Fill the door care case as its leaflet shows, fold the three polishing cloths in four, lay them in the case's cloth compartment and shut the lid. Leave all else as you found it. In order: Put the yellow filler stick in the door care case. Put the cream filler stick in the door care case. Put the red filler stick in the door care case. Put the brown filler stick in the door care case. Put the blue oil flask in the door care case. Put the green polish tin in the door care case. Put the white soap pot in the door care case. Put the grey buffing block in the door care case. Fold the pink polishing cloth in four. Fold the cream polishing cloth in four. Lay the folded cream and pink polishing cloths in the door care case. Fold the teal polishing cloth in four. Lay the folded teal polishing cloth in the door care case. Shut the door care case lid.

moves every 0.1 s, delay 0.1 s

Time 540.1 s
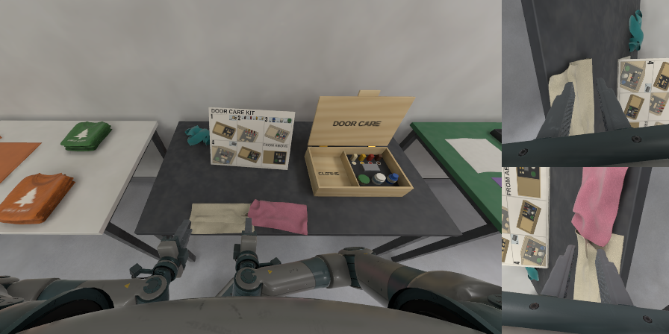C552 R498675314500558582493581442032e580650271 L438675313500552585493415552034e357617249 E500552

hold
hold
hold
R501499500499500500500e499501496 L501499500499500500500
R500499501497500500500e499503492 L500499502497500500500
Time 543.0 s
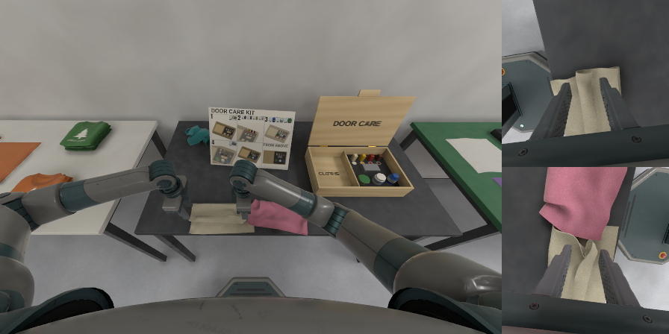C553 R495675326500600500500500400042e570635300 L435676327501600500501500600044e360598288 E500552

hold
R501502498e504496504 L501503498500500501503
R502505496500500500494e507494506 L500507497500500501508
R503509494e511492508 L499514496
R504513492500500500494e513492507 L499520496500499500504
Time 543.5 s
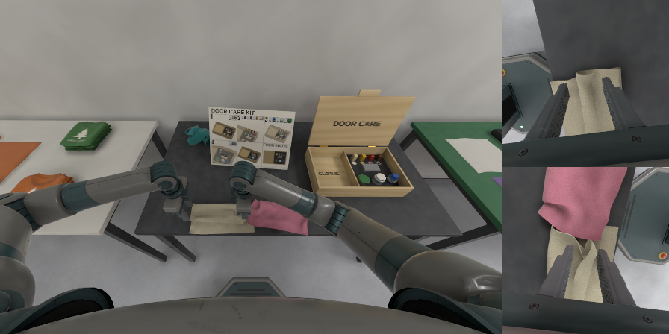C553 R495676325500600500500500400036e571635301 L435678326500600500501500600052e361598288 E500552

R504515492e513493506 L499523496
R503515492e511495504 L500522496
R503515494e509496504 L500519497
R502513497e507496504 L500515498
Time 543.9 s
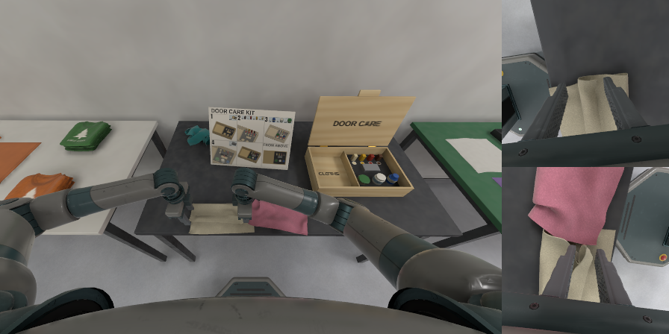C553 R496682323500600500500500400030e575632302 L434686325500600500500500600056e361601286 E500552

R501512499e504497502 L500512498
R501511499500500501497 L500511499
R501510499 L501509499
R501507499 L501506499
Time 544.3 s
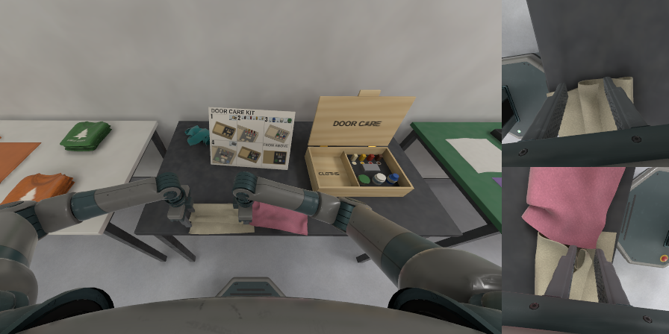C553 R496686323500600500500500400027e577632303 L434691325500600500500500600056e362603285 E500552

hold
R501501499
R501500499
hold
hold
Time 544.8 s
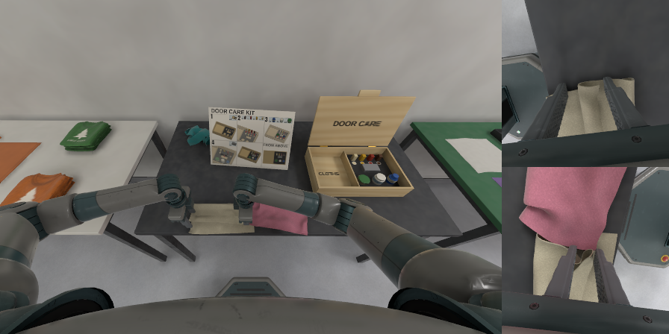C553 R496688323500600500499500400027e578632302 L434692325500600500500500600056e362604285 E500552

R501499499500500500497 L501499497500500501494
R501499499500499499494 L501498495
L501498493
R500498499500500500497 L500498492500501500494
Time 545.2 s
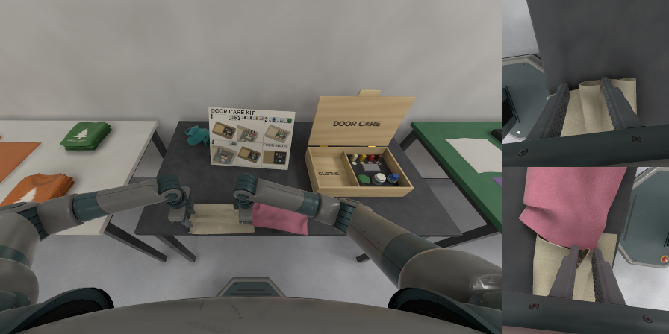C553 R496688323500600500500500400021e577632302 L434692324499600500500500600050e362604285 E500552

R500498499500500500500 L500497492
R500499498500500500497 L501497493500500500494
R501499498 L501497494
R501499499500500500497 L501497494500500500494
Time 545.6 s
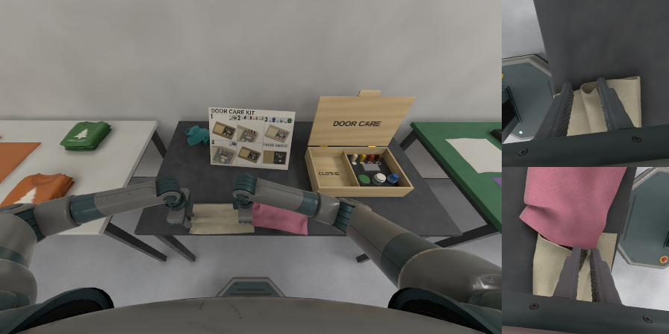C553 R496688323500600500500500400015e577632303 L434691322500600500500500600038e361604284 E500552

R501499499 L501496494
L501496494500500500494
hold
L501498497500500500494
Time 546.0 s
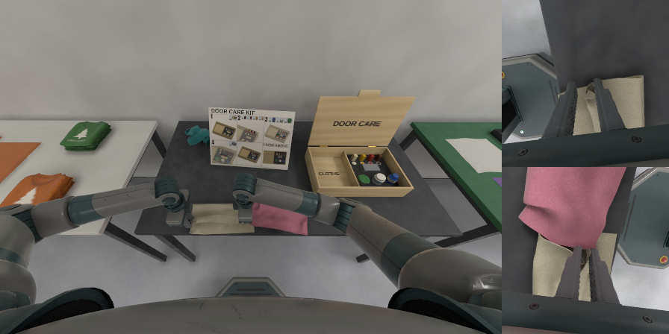C553 R496688323500600500500500400012e577632303 L434690320500600500500500600026e361604283 E500552

hold
L501499499500500500494
hold
hold
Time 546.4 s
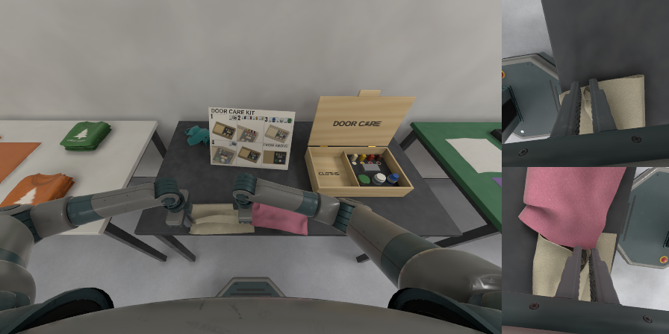C553 R496688323500600500500500400012e577632303 L434690320500600500500500600014e361604283 E500552

hold
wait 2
R501499498500500500496 L501499498500500500495
L501499497
R501499497500500500497 L501499497500500500497
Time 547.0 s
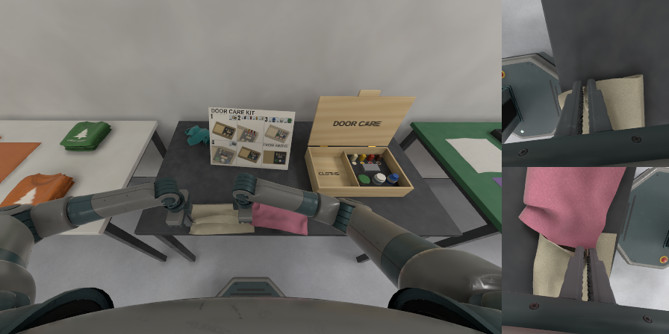C553 R496687322501600500500500400007e577632303 L434690320500600500500500600008e361604283 E500552

hold
L501499498500500500497
hold
hold
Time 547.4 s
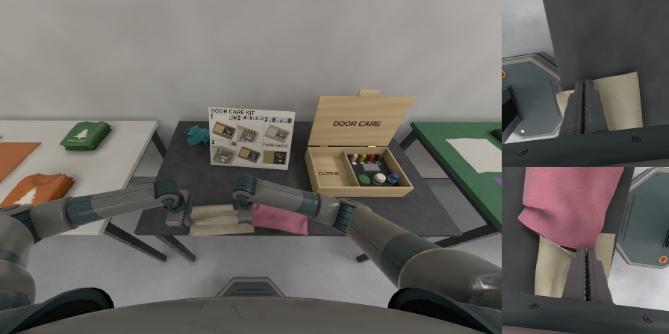C553 R496687322501600500500500400003e577632302 L434690319500600500500500600002e361604283 E500552

L500499499500500500504
hold
hold
L501499499
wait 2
R501497499503500500500 L501497499503500501500
R501495498506500501500 L501494500506500501500
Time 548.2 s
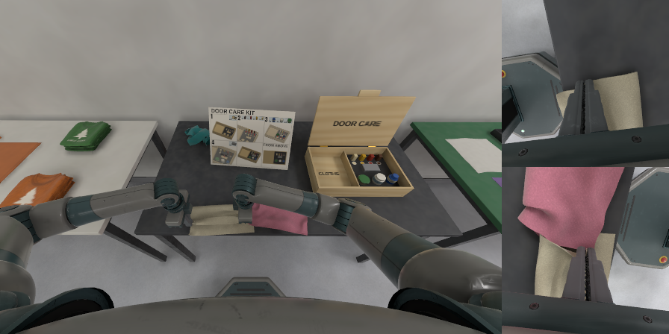C553 R496687322501600500500500400003e577632302 L434690319500600500500500600002e360604283 E500552

R503491497511500501500 L500490500511500500500
R504488497516500500500 L500486500516500500500
R504486496519500500500 L501484500519500500500
R503487495520500500500 L501485499520500500500
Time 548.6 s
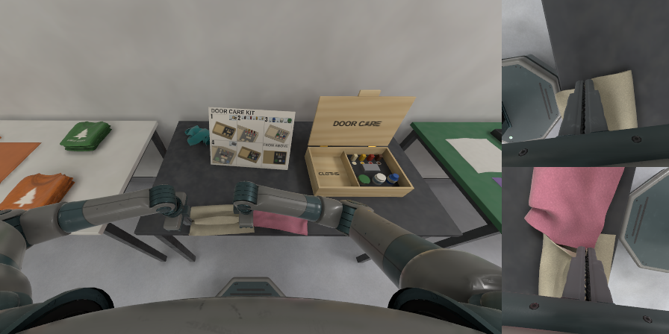C553 R496685321500599514500514401003e579633301 L434687320500599513500487599002e358603279 E500552

R503491495520500500497 L501490499521500500500
R503496495520500500500 L502495497522500500500e493507477
R503500494520500500500 L502498495523501500500
R503501493520500500504 L502499494523501500500
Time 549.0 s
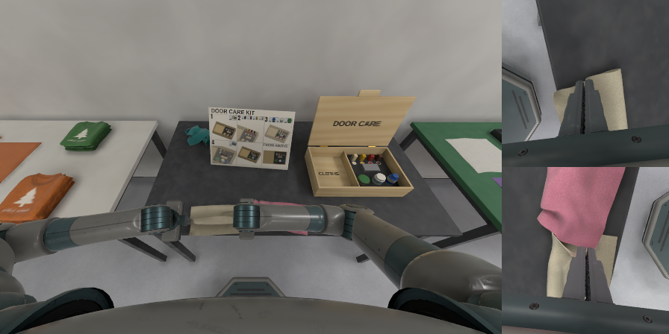C553 R497682320500593536500536407003e580634299 L434684320499593537500463593002e355604272 E500552

R503501493521500501500 L502499494523500500500
R503501493520500501500 L503500494522500500500
R502503494519500500500 L503501495522500500500
R502505495518500500500 L502503495521500500500
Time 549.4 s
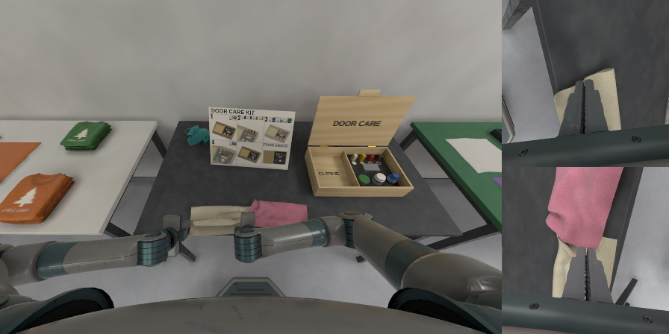C552 R498683319500582557500557418003e581637295 L434684318500580559500441580002e355609263 E500552

R502507496517500500500 L502505495521500500500
R502507496516500500500 L502505496520500500500
R501505496513500500500 L502504496517501500500
R501503497510500500500e497503496 L502502496512501500500
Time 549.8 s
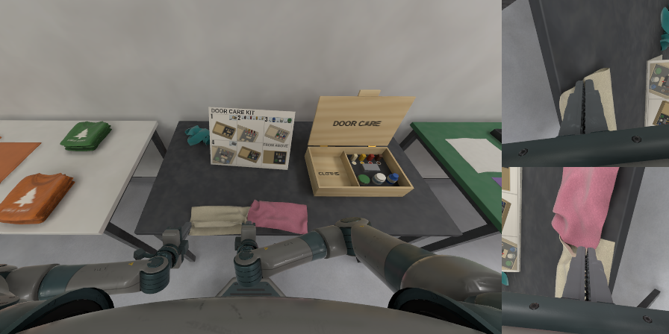C552 R498685318500569572500572431003e580640291 L435686317500564577500423564002e356614254 E500552

L502501497507500500500
hold
R501500499
hold
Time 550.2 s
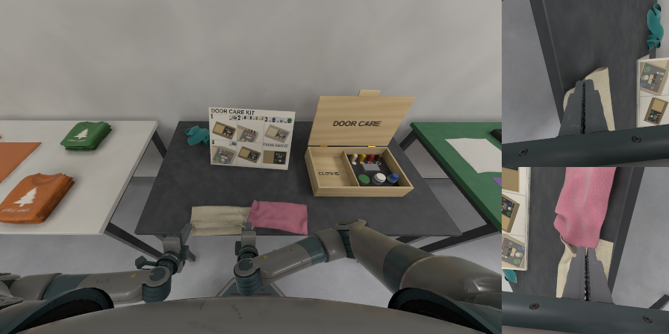C552 R498686317500564577500577436003e579641290 L435687316500558582500418558002e357617250 E500552

hold
hold
R501500499504500500500 L500500499504500500500
R501501498508500500500e501507488 L500500499508500500500
R501501497512500500500e501512478 L500501498513500500500
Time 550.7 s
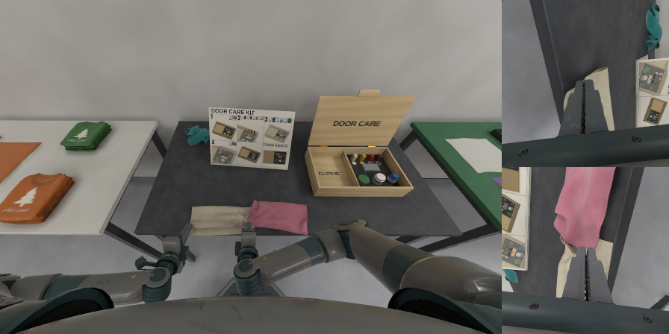C552 R498686317500563578500578437003e579641290 L435687316500556583500417556002e358617250 E500552

R501501496515500501510e502515472 L500501497516500500510
R501500496514500500506e502513474 L501500497515501500506
R500499496511499500506e502510479 L501499497512501500507
R500496497507499500500e502507484 L501497498507500500500
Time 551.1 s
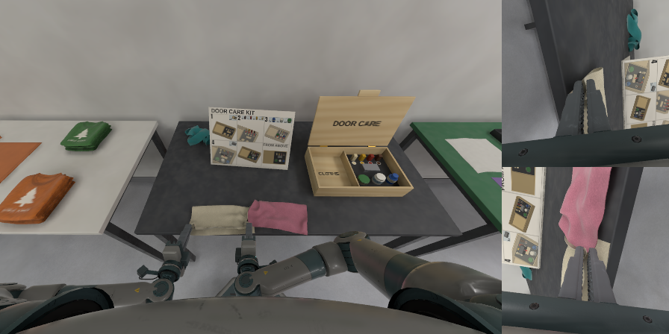C552 R498687316500550586500586450008e579646282 L435688316500542591500409542006e360621246 E500552

R501496497503500500510e503506485 L501496497504500500508
R501496492500500500500e504508481 L501495491501500500500
R501496486498500500503e505510474 L500496485499500500503
R500496481497500501500e505511469 L500496480498500500500
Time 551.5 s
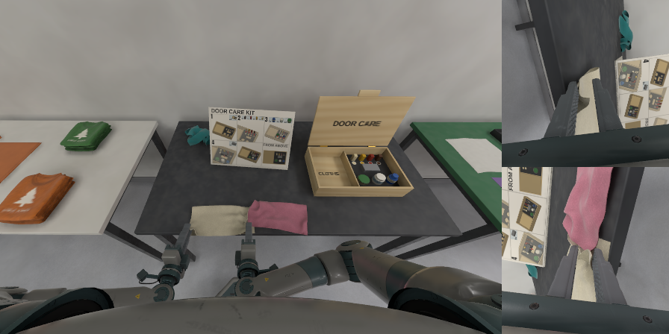C552 R498686315500548588500588452026e580648276 L435687314500538593500407538026e360622244 E500552

R500495479496500501500e504510467 L499495479498500500500
R500493482495500501500e502508472 L500492481497500500500
R500489487495500501503e500507478 L500488486496499500504
R499482495495501501500e498506482 L500482493494499499500
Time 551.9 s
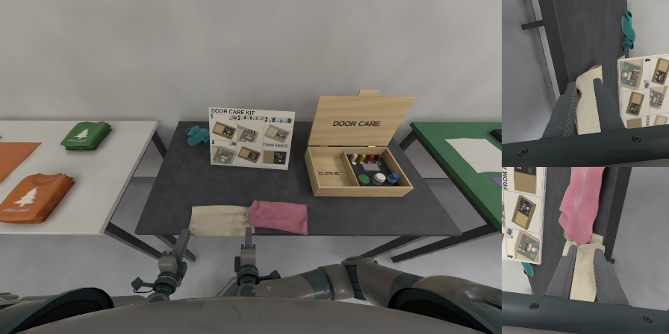C552 R498684309500552585499585448029e582652266 L434685308500541591500409541030e359620242 E500552

R498478502495501502500e495505483 L501476499493499498500
R498477505496501502500e494504486 L500475502493499498500
R499480505497501502500e494504489 L501479502494499498500
R500487503498501501500e495503493 L501487501
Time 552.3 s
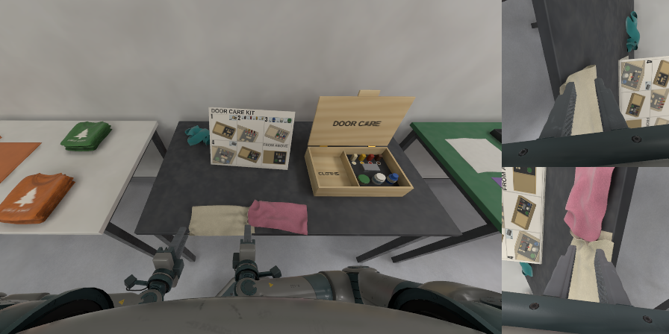C552 R497677309500558582497582442029e581653260 L434678307500548588497412548030e356616242 E500552

Re497501497
L501497500
hold
hold
hold
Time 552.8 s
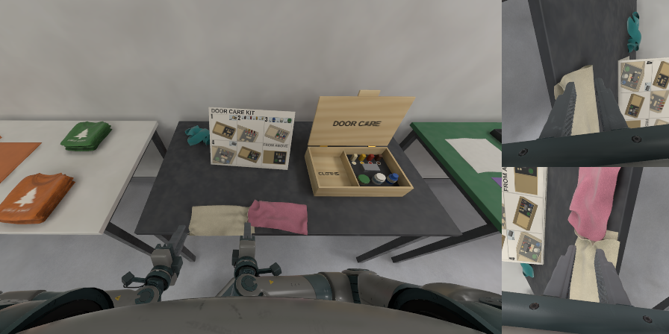C552 R497675310500559581496581441029e580654258 L434676308500550587497413550030e355615243 E500552

hold
R500498501500501501500e498501496
R500498505498502502504e496502492 L499498500
R499496515496505505500e491505485 L496497501499499498500
R499494524493507508506e486505489 L492495502498498497503
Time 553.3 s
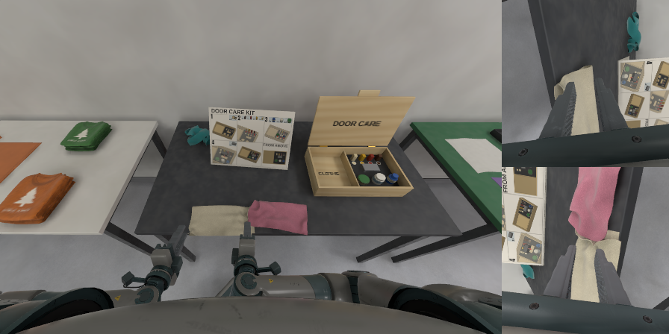C552 R497675311500560580495580440033e579654257 L434676308500550587497413550030e354615243 E500552

R499492533491510510500e481503500 L487494504496496495500
R499490538489512512503e479500512 L483492506495495494500
R498489541488513513500 L479491507494494492500
R498490542488513513500 L477490508494494491500
